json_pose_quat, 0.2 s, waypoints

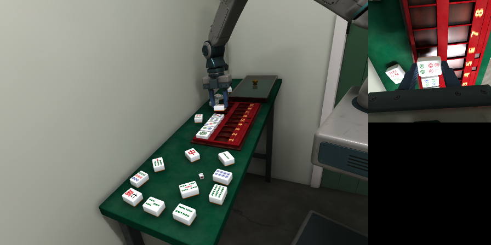R 580 19 65, -12 9 -99, -95 -29 9, 45. Camera 52 693 421, 68 -59 -44, -70 -70 -14
{"arm": {"position": [0.580, 0.019, 0.065], "rotation": [0.001, -0.801, 0.594, 0.074], "gripper": 0.045}}

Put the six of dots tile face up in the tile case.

{"arm": {"position": [0.582, 0.012, 0.061], "rotation": [0.000, -0.801, 0.595, 0.073], "gripper": 0.036}}
